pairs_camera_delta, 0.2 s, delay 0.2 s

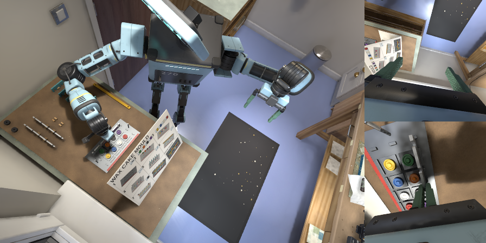R -415 88 1070, -17 37 91, -82 -57 8, 6. L 331 -41 851, -33 62 71, 84 53 -7, 110. Base. Camera 1974, 18 -39 -90

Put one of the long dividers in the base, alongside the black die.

R: position x=+0 y=+1 z=+4 rotation rx=-1.4 ry=-0.8 rz=+0.1 grip=-6 | L: position x=+0 y=+0 z=+0 | base forward=+0 left=+0 turn_left=+0.0
